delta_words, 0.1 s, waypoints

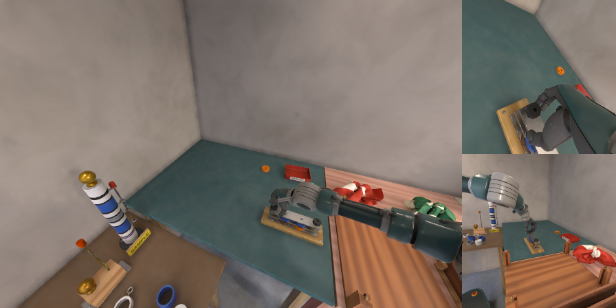R 205 580 420, 0 100 -1, -18 1 98, 45, tips 15 17 124, 24 78 126, 7 77 125, -10 40 66, -21 39 59. Base. Camera 1452, 0 57 82, 100 0 0

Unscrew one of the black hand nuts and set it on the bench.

R left 20 near 5 tipaway 0 close 2t500501500i499495500m500500500l500500500 B500500500
